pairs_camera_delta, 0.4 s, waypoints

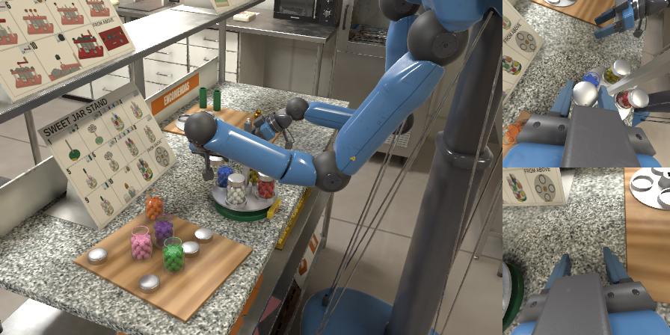R -28 -80 1565, -79 48 38, 11 -49 87, 62. L -95 -35 1265, 9 24 97, 98 13 -12, 47. Base. Camera 1623, 4 -87 -50

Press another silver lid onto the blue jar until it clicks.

R: position x=+0 y=+0 z=+0 | L: position x=+23 y=-12 z=+42 rotation rx=+0.0 ry=+2.9 rz=+1.7 grip=-10 | base forward=+0 left=+0 turn_left=+0.0
